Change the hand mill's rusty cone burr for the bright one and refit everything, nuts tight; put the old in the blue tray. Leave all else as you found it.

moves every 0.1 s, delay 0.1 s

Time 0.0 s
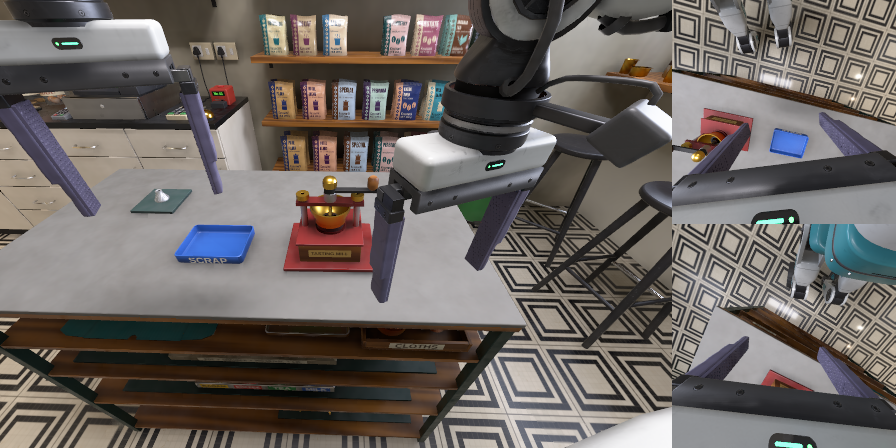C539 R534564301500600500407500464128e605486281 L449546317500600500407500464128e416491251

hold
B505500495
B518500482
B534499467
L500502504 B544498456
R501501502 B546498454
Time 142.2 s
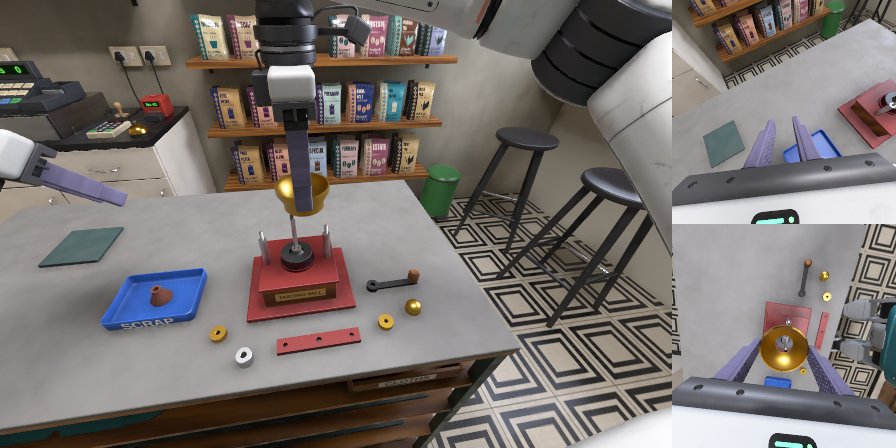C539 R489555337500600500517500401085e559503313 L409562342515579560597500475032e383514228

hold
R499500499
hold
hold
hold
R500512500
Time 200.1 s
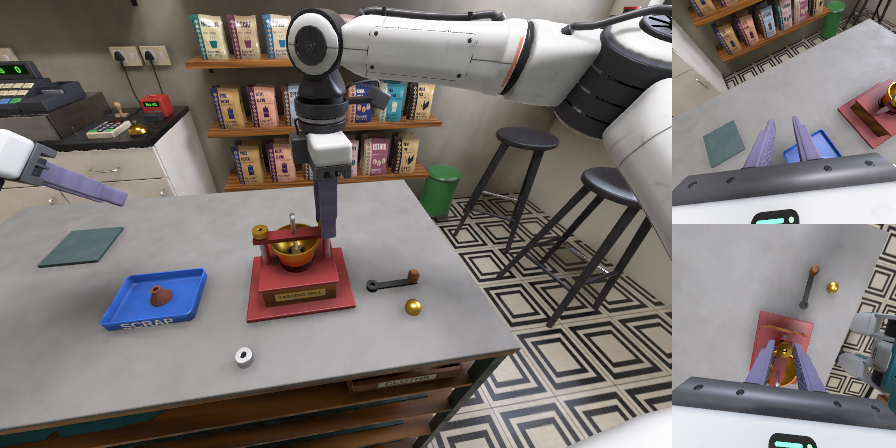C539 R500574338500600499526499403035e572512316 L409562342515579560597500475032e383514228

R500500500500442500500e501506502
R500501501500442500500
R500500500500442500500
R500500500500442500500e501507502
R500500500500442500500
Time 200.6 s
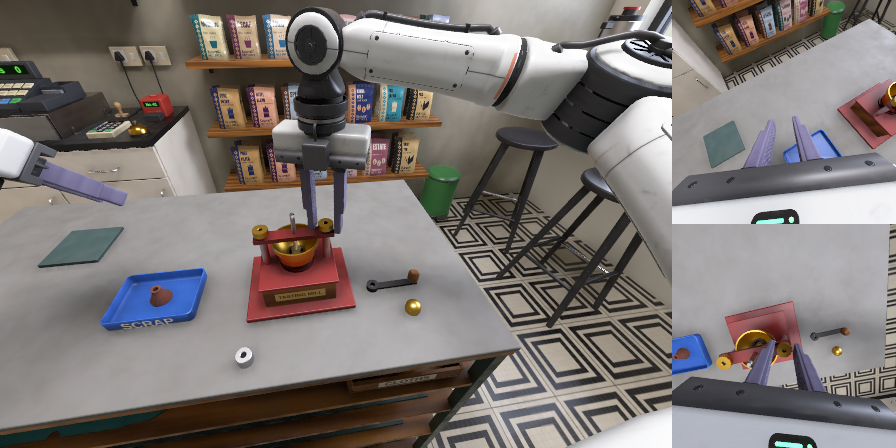C539 R500574338500600500598500480035e572517318 L409561342515579560597500475032e383514228

R500500500500447500465e500504501
R500501500500467500500
R500500500
hold
R500500500500500500500
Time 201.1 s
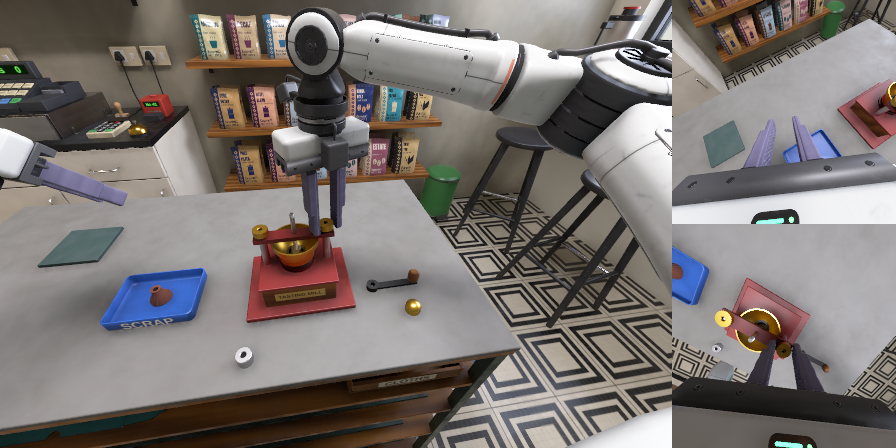C539 R500574338500600500586500551031e572519318 L409561342515579560597500475032e383514228

hold
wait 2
R500500500500523500500
R500501500500547500500e501494498
R500501500500555500500
R500501500500555500500
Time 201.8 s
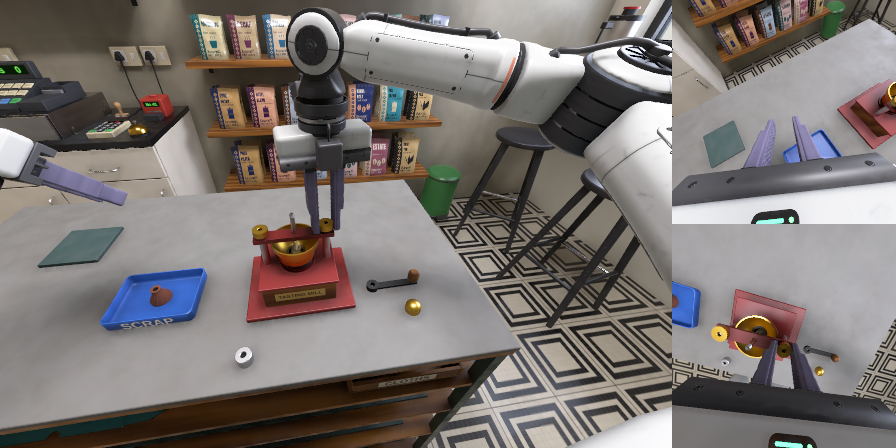C539 R500574338500600500598500519025e572517318 L409561342515579560597500475032e383514228

R500501500500554500500e501494498
R500501500500554500500
R500501500500555500500e500492497
R499501500500555500500
R499501500500555500500
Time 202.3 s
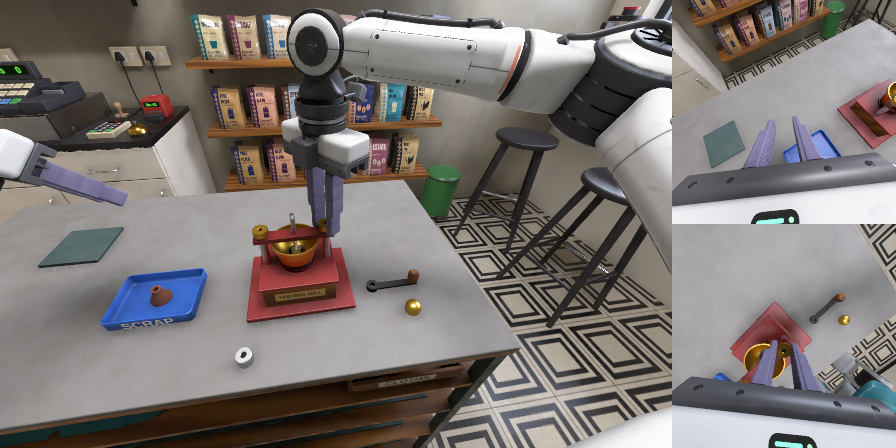C539 R500574338500600500565500424025e572514317 L409561342515579560597500475032e383514228

R499501500500555500500e500492497
R499501500500555500500
R499501501500555500500e499491497
R499501501500555500500
R499501501500555500500
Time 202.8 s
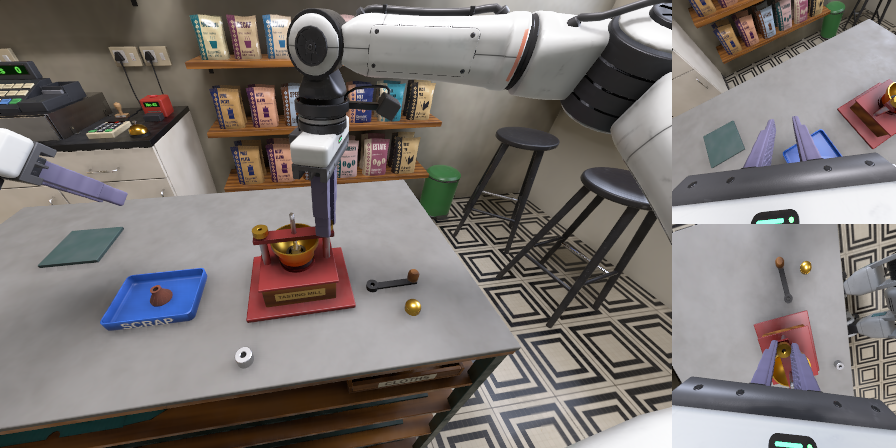C539 R500574337500600500467500406025e572510315 L409561342515579560597500475032e383514229

R499501501500555500500e498491496
R499501501500555500500
R499501501500555500500e497490495
R500501501500555500500
R500501501500555500500e497490495
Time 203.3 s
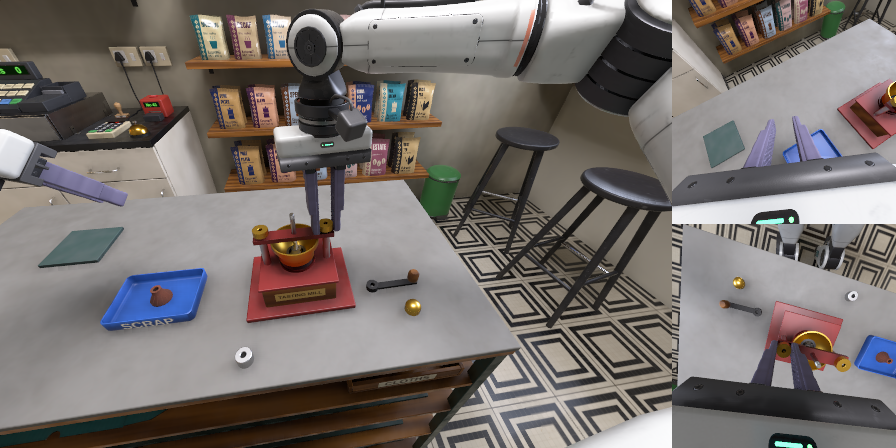C539 R500574337500600500402500482025e571505313 L409561342515579560597500475032e383514229

R500501501500555500500
R500501501500555500500e496489495
R500501501500554500500
R500501501500546500500
R499500500500535500500e496492495
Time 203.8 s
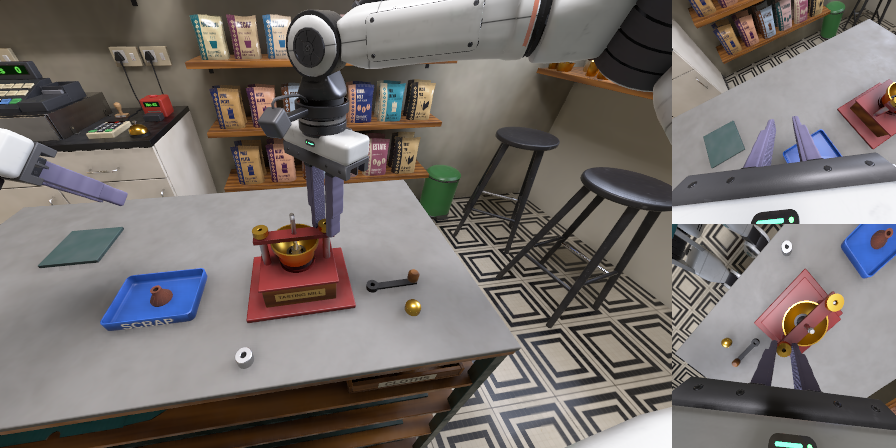C539 R500575338500600500434500576025e570499310 L409561342515579560597500475032e383514229

R499500500500520500500
hold
R500500501
R500500501500501500500
hold
R500500501500505500500
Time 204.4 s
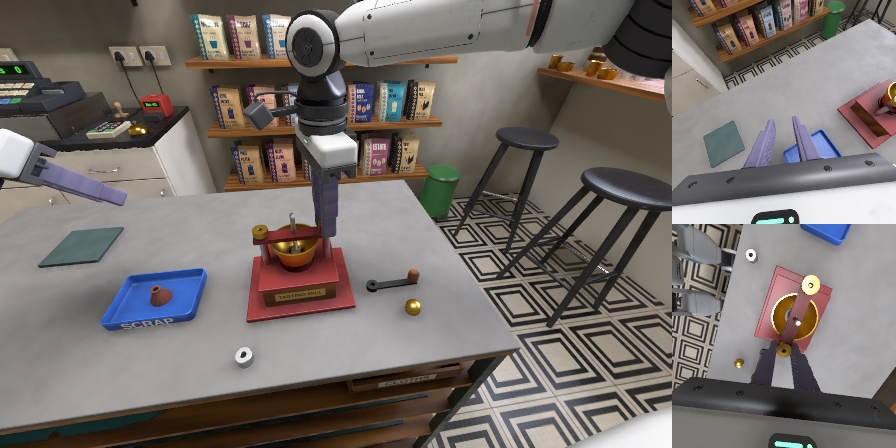C539 R500574337500600500462500593025e569497309 L409561342515579560597500475032e383514228

R500500501500525500500
R500500501500542500510e496490494
R500500501500532500500
hold
R500500500500502500500
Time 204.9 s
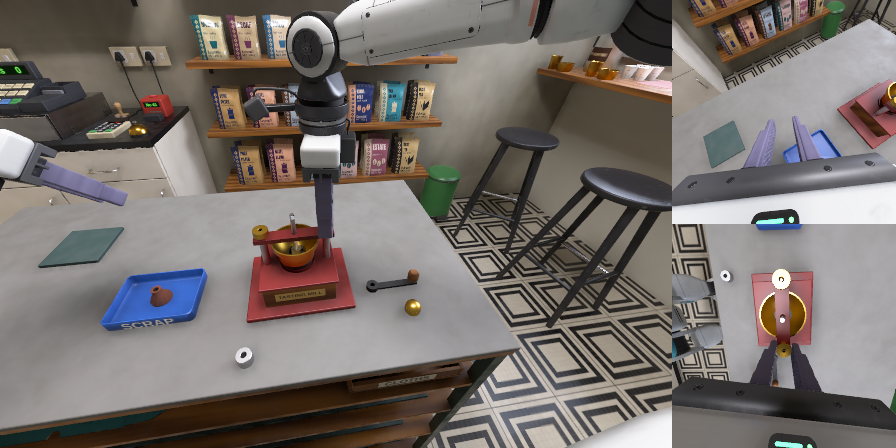C539 R500575338500600500504500600035e568495307 L409562342515579560597500475032e383514229

R500500499501497500500
R500500499501476500500
R500499500500454500500
R500500500499445500500e503512507
R500500501500444500500
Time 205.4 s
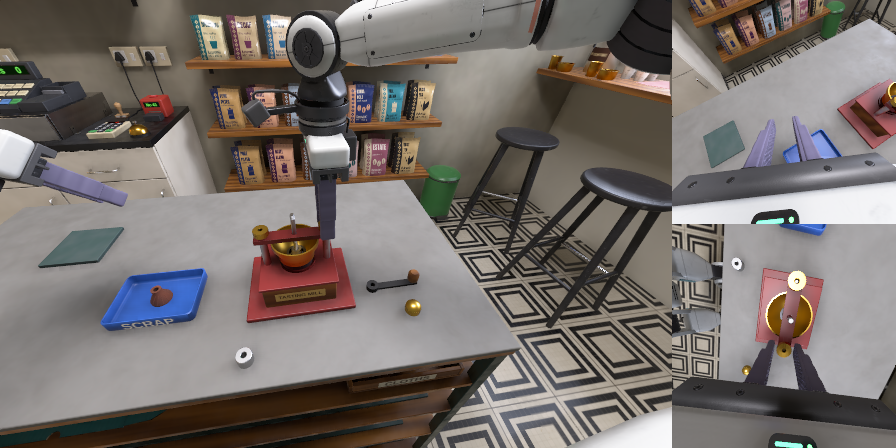C539 R500574337500600500470500595035e569497309 L409562342515579560597500475032e383514228

R500500500500444500500
R500500500500447500465e502509506
R500500500500467500500
hold
hold
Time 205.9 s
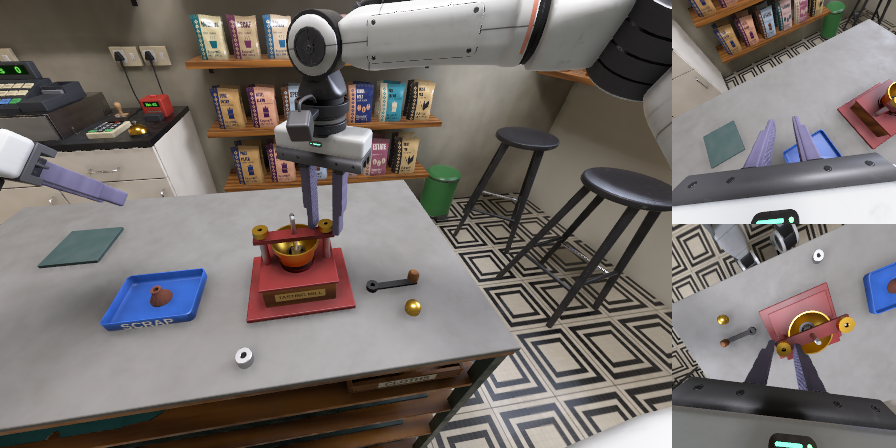C539 R500574338500600500406500534032e571502312 L409562342515579560597500475032e383514228

R500500500500500500500
hold
R500500500500503500500
R500501500500519500500
R500501500500538500500
R500501500500546500500e496490494
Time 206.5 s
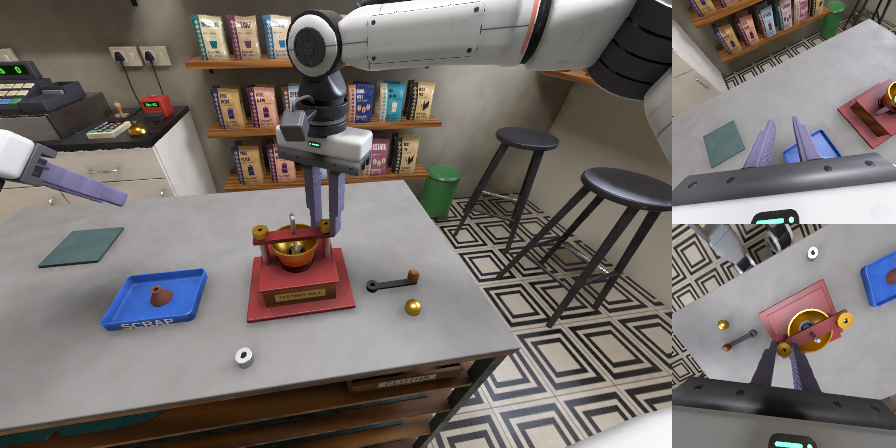C539 R500574338500600500414500550025e570502312 L409562342515579560597500475032e383514228

R500501500500547500500
R500501500500547500500
R500501500500546500500e495490494
R500500501500541500500
R500500501500533500500
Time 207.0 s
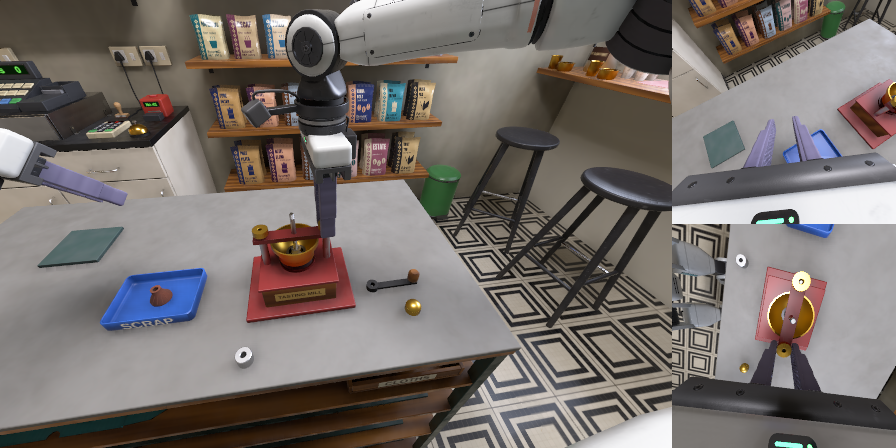C539 R500574337500600500475500597026e568496308 L409561342515579560597500475032e383514228

R499500501500519500500
R500500501500507500500
hold
hold
R500500501500501500513
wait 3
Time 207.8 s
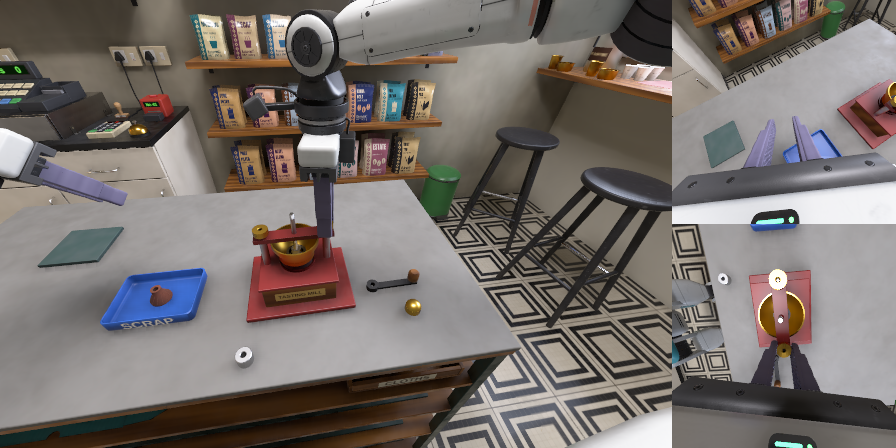C539 R500574338500600500506500600025e568495308 L409561342515579560597500475032e383514228

hold
hold
R500494499500493500500
R499484499500479500500
R492477499500467500500e496498499
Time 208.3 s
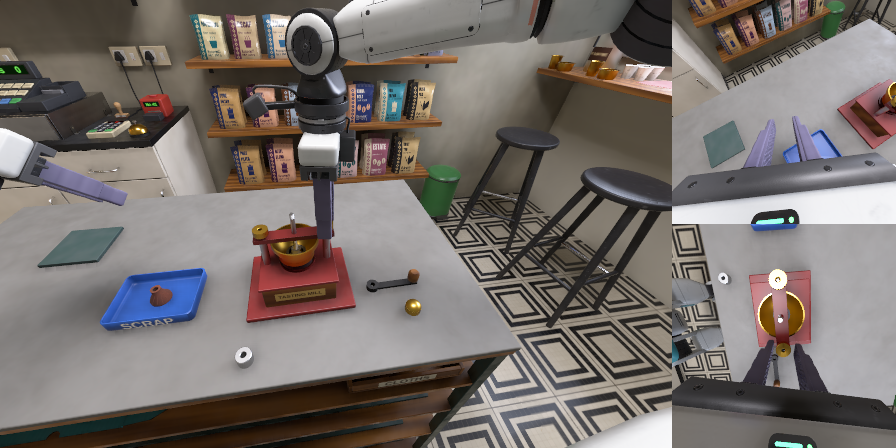C539 R500573338500600500502500600038e568495307 L409561342515579560597500475032e383514228

R481475497500460500500e484498500
R466479494500455500500e471502502
R452488492500452500500e457508503
R449499492500453500500e454513503
R458508493500454500500e462515502
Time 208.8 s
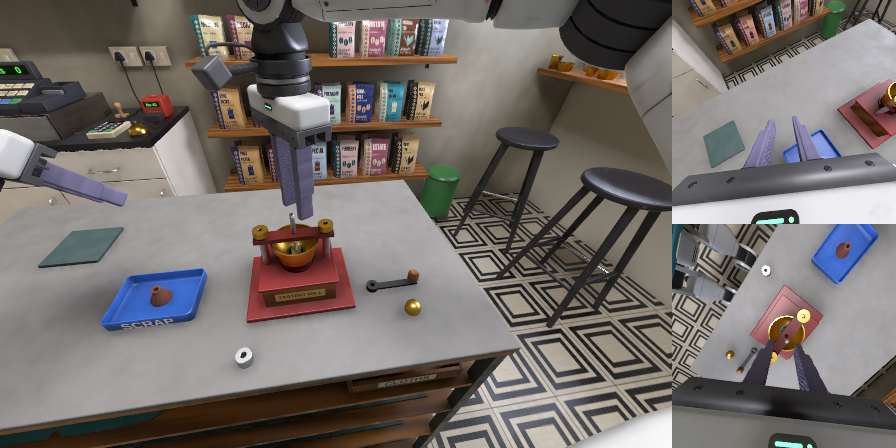C539 R486562335500600500431500573038e556496308 L409562342515579560597500475032e383514228

R473512496500457500500
R486513498500463501500
R495510499500474501500
R500505500501488501500
R500501500
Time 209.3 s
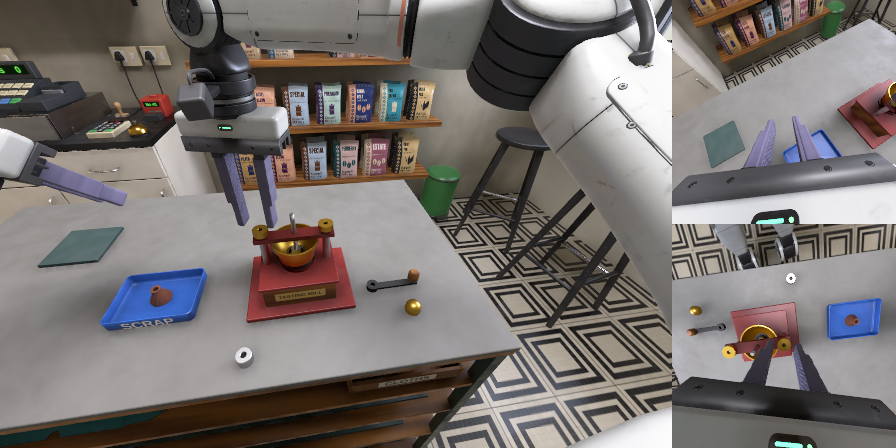C539 R472567333500600499401500512038e544504310 L409561342515579560597500475032e383514228

R500499500500500500500
hold
hold
R500507500
R500514500
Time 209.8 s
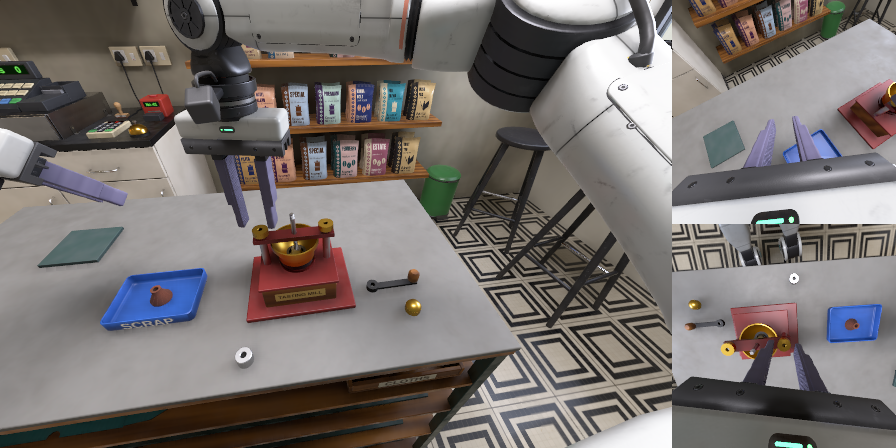C539 R472568333500600500400500506038e544504310 L409561342515579560597500475032e383514228

R500515501
R500511500500500500462e500501501
R500506500
hold
hold
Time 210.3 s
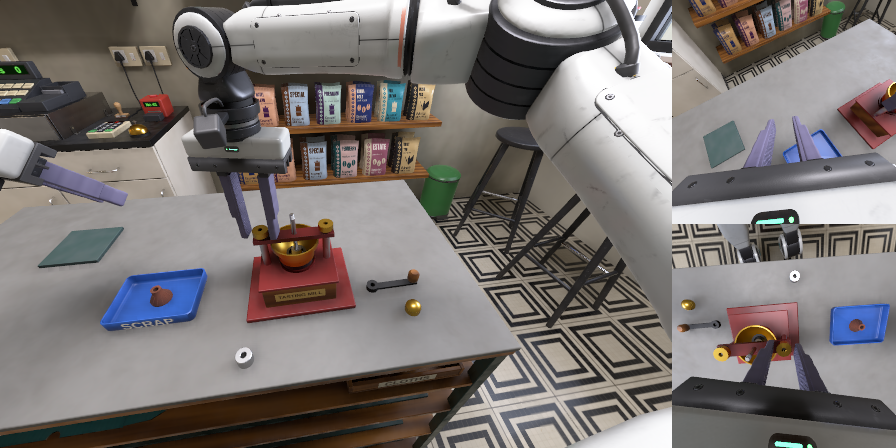C539 R472574333500600500400500506038e544506311 L409562342515579560597500475032e383514228

hold
hold
hold
hold
R500501500500520500500
R500502500500539500500
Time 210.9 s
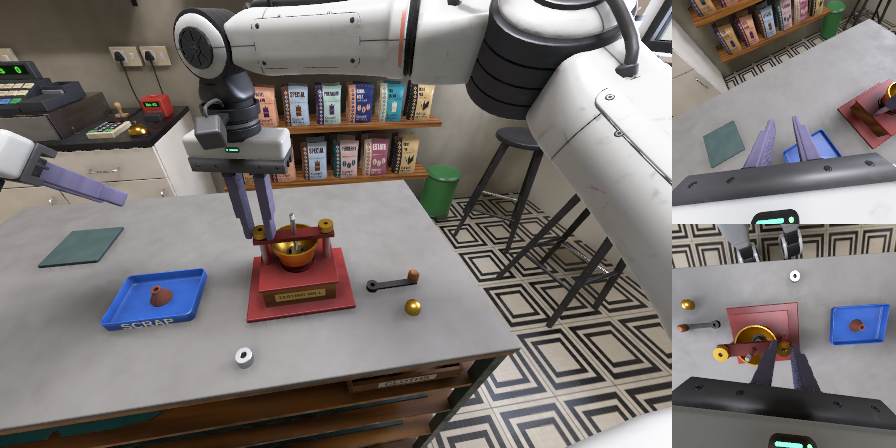C539 R472574333500600500400500506025e544506311 L409562342515579560597500475032e383514228

R500502500500546500500e498492495
R500502500500543500500
R500501500500527500500
R500501500500510500500
hold
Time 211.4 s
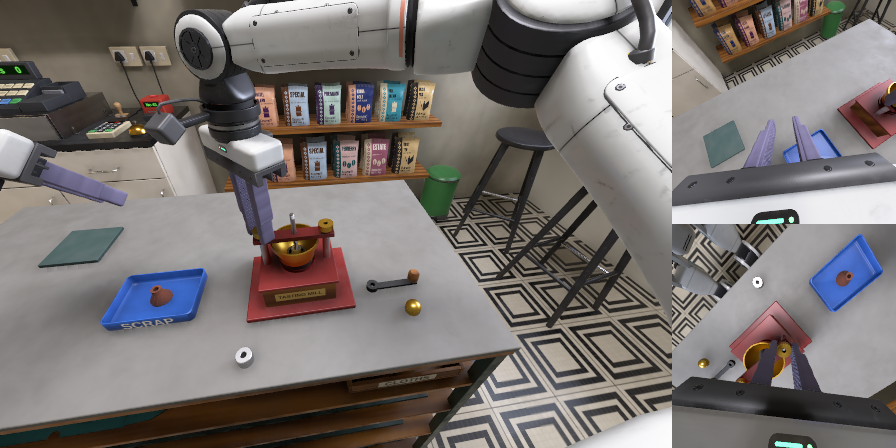C539 R472574333500600500426500567025e544503310 L409562342515579560597500475032e383514228

hold
R500501501500501500513
hold
hold
hold
R500500500
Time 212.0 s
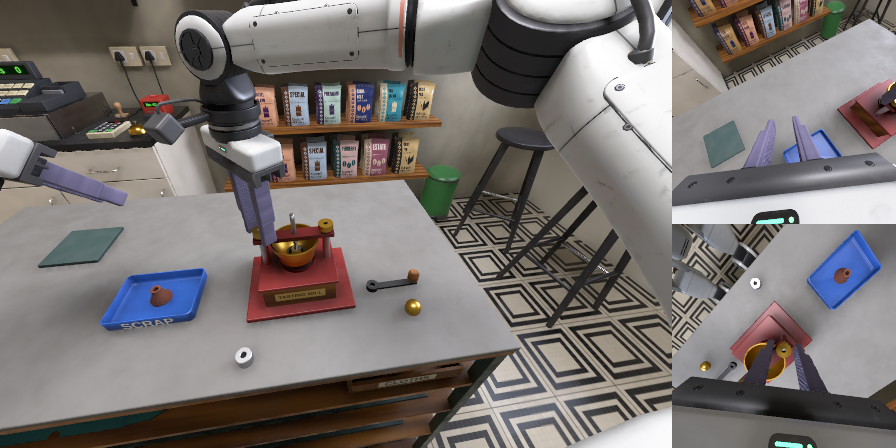C539 R472575333500600500428500569038e544503309 L409562342515579560597500475032e383514228

hold
R500495500
R500485500500499500500
R499480494
R498484484500499500500
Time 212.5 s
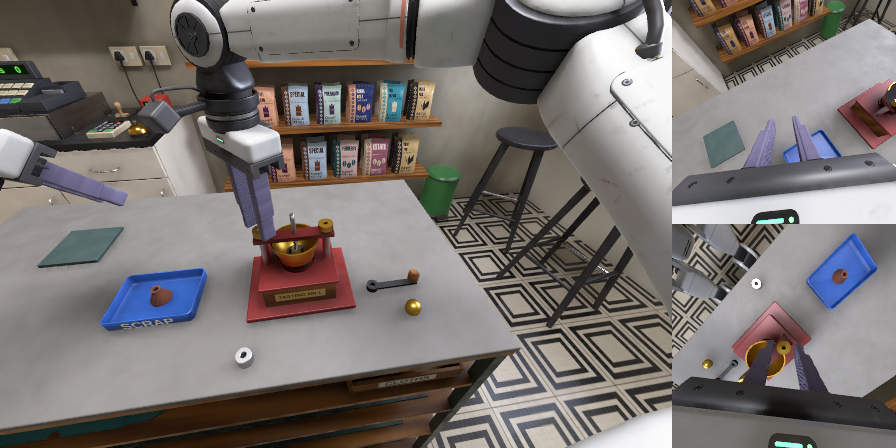C539 R472570333500600500427500569038e544502309 L409562342515579560597500475032e383514228

R496493469500498500500e502487492
R495502453e503485491
R494513446500498500500e500488492
R494525446500498500500
R495538453499498500500
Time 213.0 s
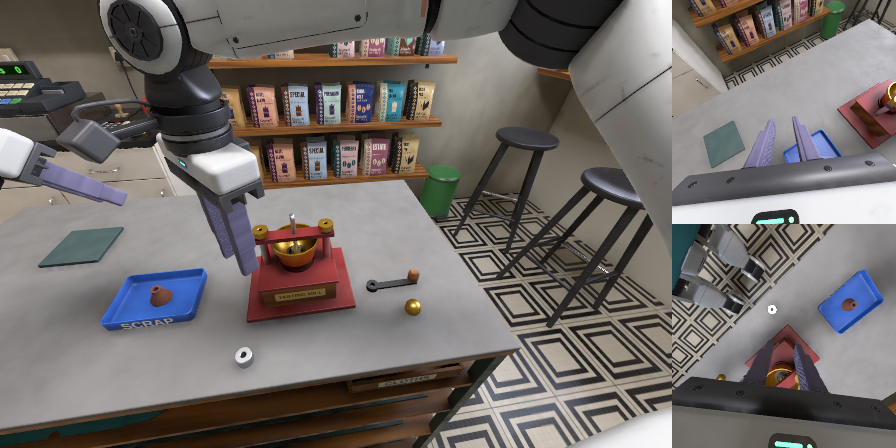C539 R470572311500600501425499566038e545495305 L409561342515579560597500475032e383514229

R496548465499498500500
R498550477499498500500e486513504
R499545487499498500500e487513504
R499534494
R500523498500499500500
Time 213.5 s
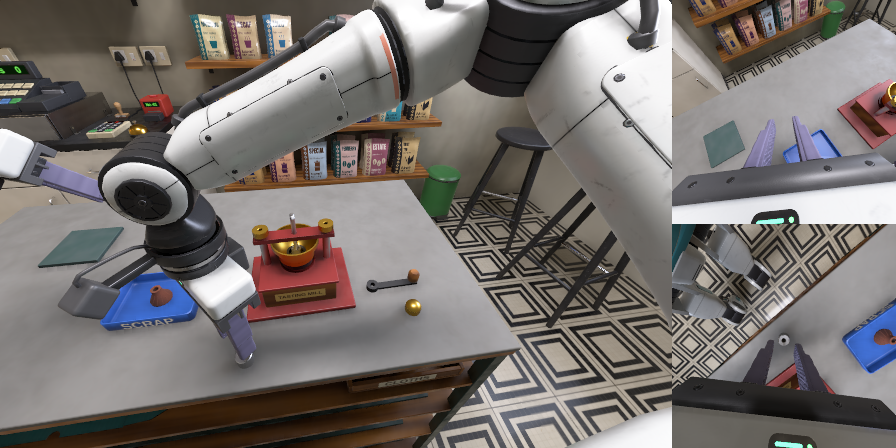C539 R469596296501600500423500563038e538500306 L409562342515579560597500475032e383514228

R500512500
R500504500
hold
hold
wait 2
R500507501
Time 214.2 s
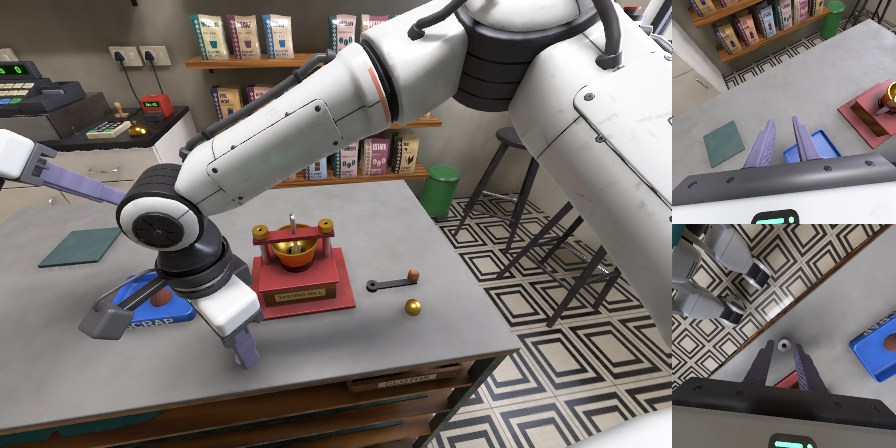C539 R469601295500600500422500563038e536503306 L409562342515579560597500475032e383514228

R500515501
R500516500
R500512500500500501462
R500506500
hold
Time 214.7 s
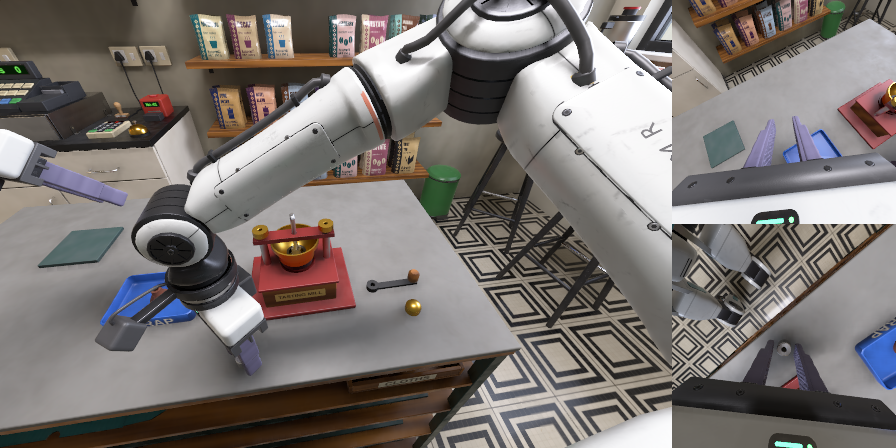C539 R469607296500600500422500563038e535506308 L409562342515579560597500475032e383514228

hold
hold
hold
hold
hold
R500488500
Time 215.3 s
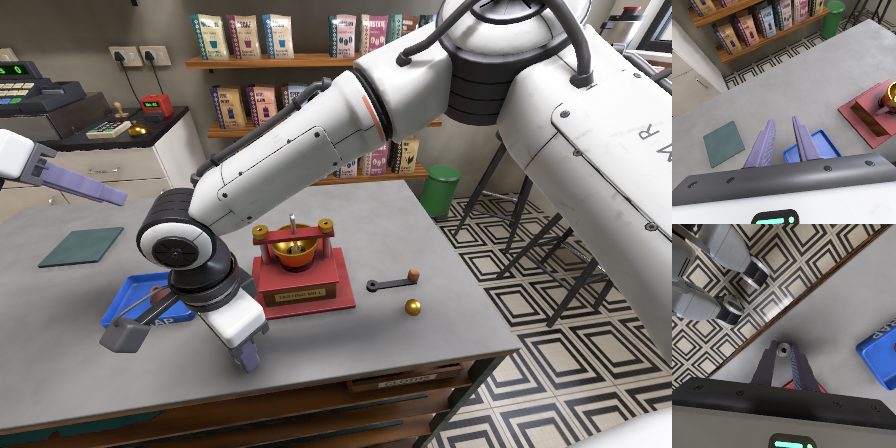C539 R469607296500600500422500563025e535506308 L409562342515579560597500475032e383514228

R500474501
R501459504e512481494
R504447507e516478492
R507442514e520480494
R510443522e521485496
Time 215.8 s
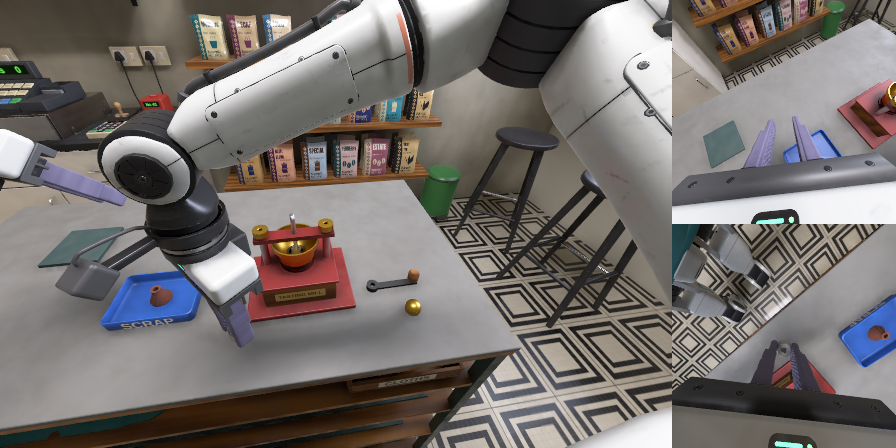C539 R469590297499600500422499563025e540498306 L409562342515579560597500475032e383514228

R514449531e521490498
R518457539e520494500
R521467547e518499504
R523477551e515504506
R522487546e511506506
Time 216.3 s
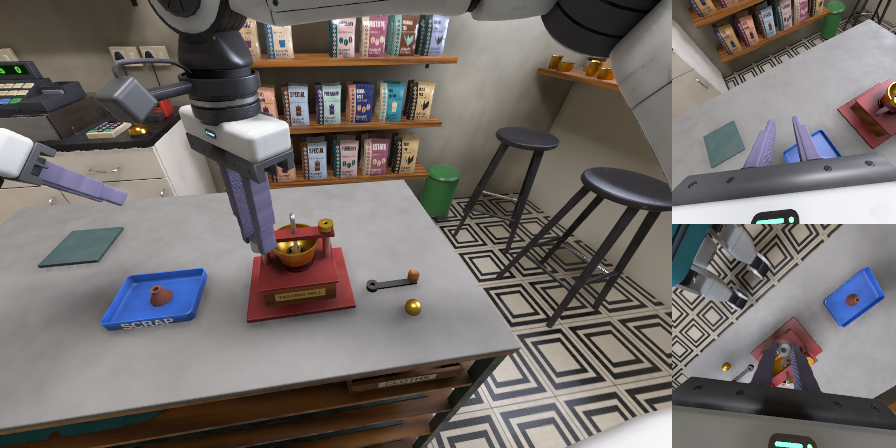C539 R479563319499600500422500563025e552493305 L409561342515579560597500475032e383514228

R517494538e507506505
R511497526
R507499516
R504500508
hold
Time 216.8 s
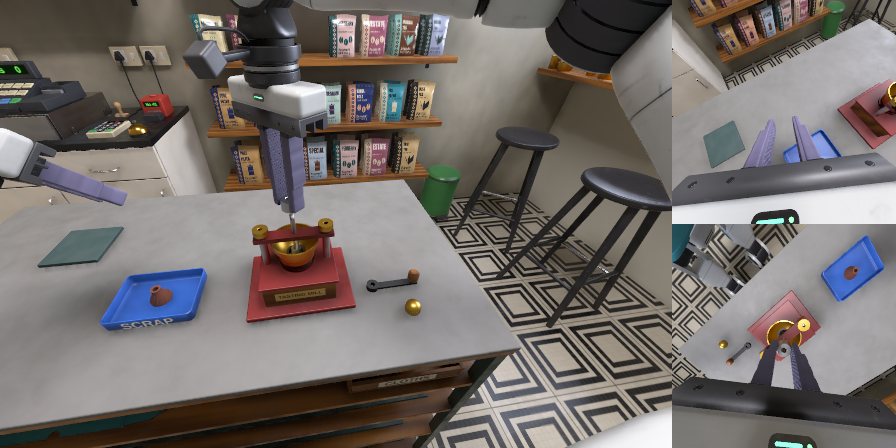C539 R486560335500600500422500563025e556496308 L409561342515579560597500475032e383514228

hold
hold
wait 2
R499505500
R499510500
R500513500
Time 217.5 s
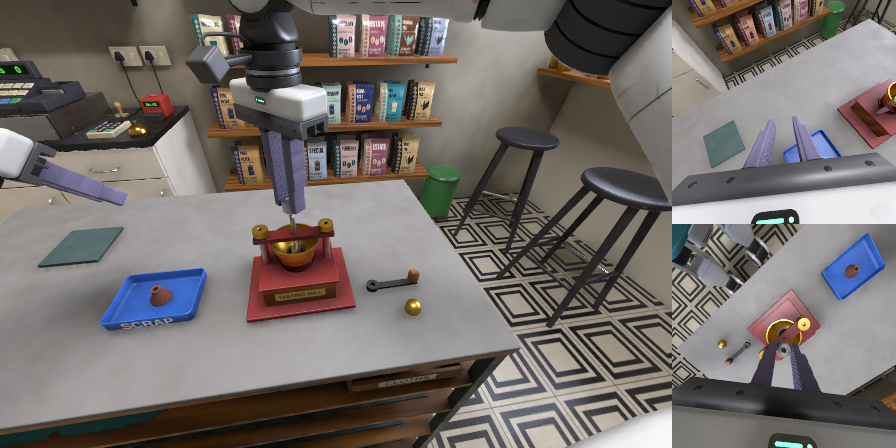C539 R486561335500600500422500563025e557497308 L409561342515579560597500475032e383514228

R501514500
R500518500
R500521500
R500518500
R500511500
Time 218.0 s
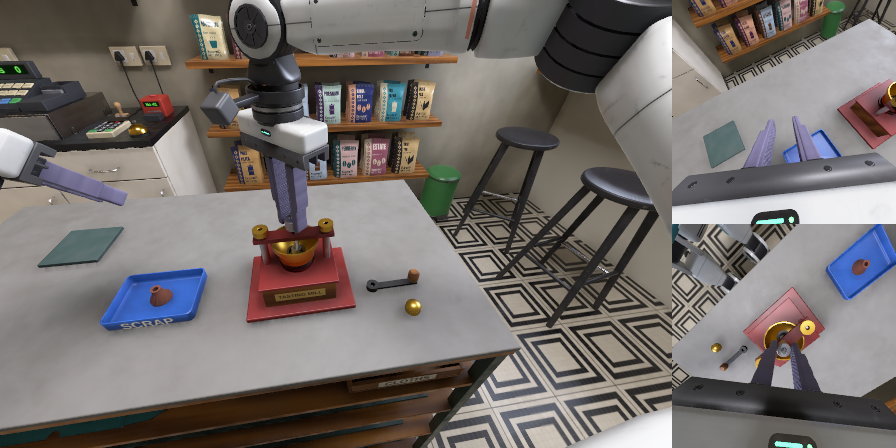C539 R486571335500600500422500563025e557500311 L409561342515579560597500475032e383514228

R500505500
hold
R500501500
hold
R500501500500500500514
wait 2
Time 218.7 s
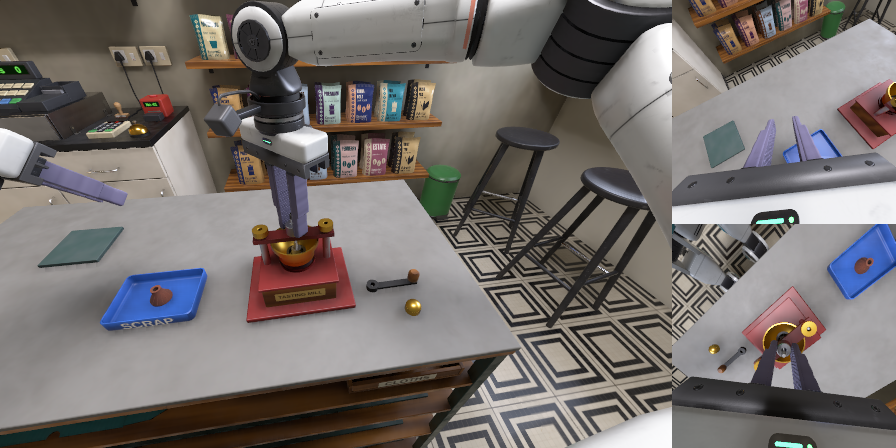C539 R486573335500600500422500563026e558501311 L409561342515579560597500475032e383514228

hold
R500498500
R500488500500502500500e498492496
R501477500500506500500e498488493
R505473500500511500500e501488493
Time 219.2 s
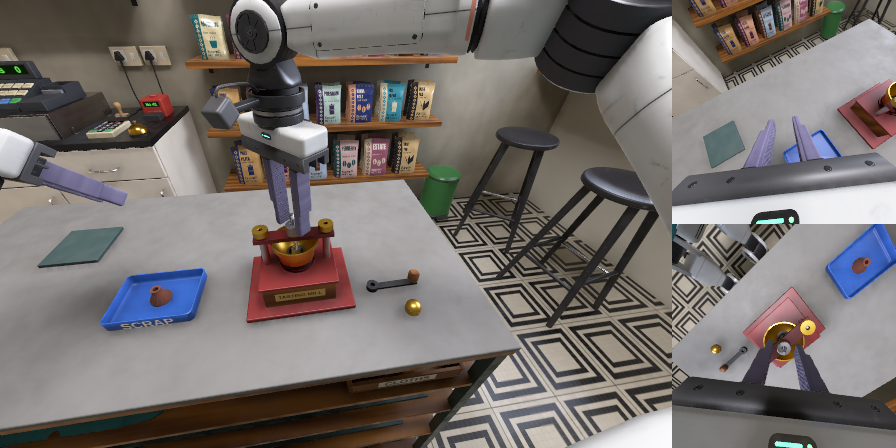C539 R486570335500600500424500565039e557500311 L409562342515579560597500475032e383514228

R512475499500516500500e508488493
R530484498500520500500e527488493
R548494496500521500500e545491492
R558502495500522500500e555495490
R560509494499522500500e555501489
